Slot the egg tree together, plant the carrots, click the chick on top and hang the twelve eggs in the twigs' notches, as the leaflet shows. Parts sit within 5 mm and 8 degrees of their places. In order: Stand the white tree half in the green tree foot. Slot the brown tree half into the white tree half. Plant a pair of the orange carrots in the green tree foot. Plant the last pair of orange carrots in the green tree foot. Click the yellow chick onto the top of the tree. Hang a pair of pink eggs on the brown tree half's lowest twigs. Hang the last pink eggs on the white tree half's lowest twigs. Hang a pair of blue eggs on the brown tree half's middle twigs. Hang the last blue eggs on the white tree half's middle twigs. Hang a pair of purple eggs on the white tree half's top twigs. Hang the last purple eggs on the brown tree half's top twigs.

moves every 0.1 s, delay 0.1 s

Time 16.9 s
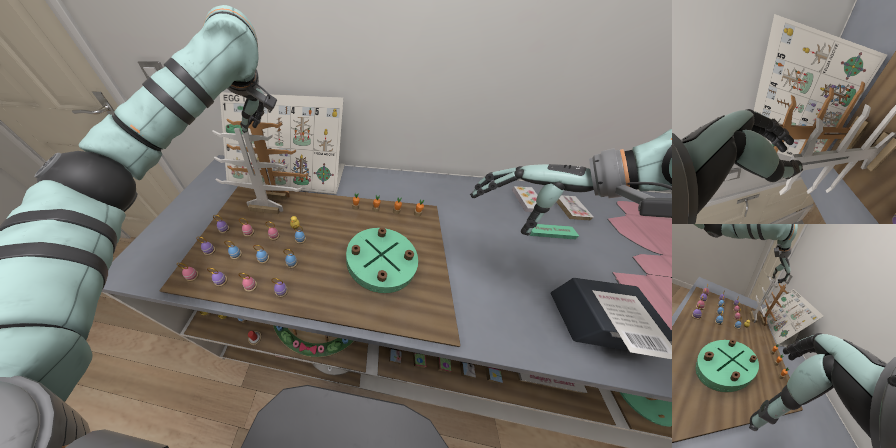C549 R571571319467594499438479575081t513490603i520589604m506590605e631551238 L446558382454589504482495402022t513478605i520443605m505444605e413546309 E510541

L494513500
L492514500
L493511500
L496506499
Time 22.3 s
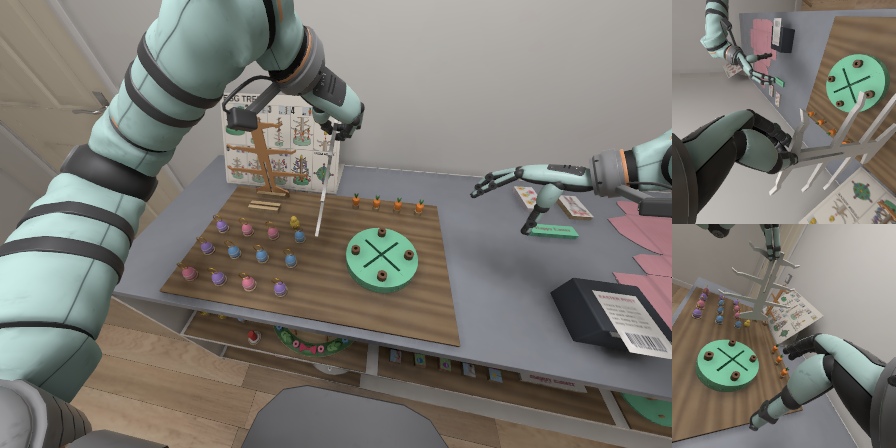C548 R571571319467594499437479575081t513490603i520589604m506590605e631551238 L502542334493574567403479513001t512467604i520454605m505454605e423544312 E510541

L530504472501518505500e528504506
L529505472501518505500
L527505472501518505500
L525506472501518505500
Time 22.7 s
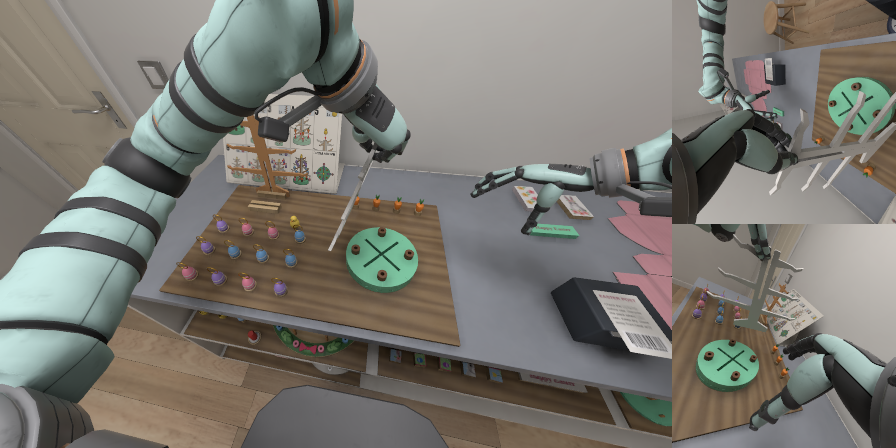C549 R571571319467594499438479575081t513490603i520589604m506590605e630551238 L516544322505573569412470538001t512467604i520454605m505454605e435544314 E510541

L523507473501518505500
L521508475500517505500
L518509477500517505500e524508499
L515510480501518505500e520513499
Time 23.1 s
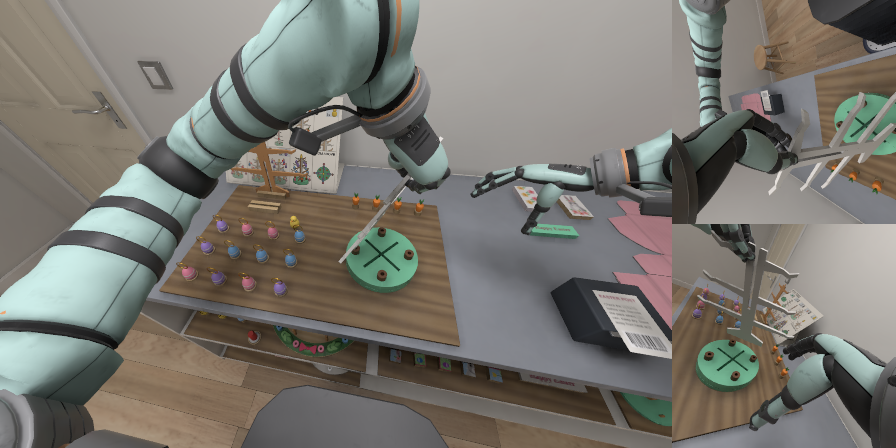C548 R571571319467594499437479575081t513490603i520589604m506590605e630551238 L526549311518573566428463559001t512467604i520454605m505454605e446545314 E510541

L511512484501517504500
L506511490501512503500
L502508495500508501500
L499508497
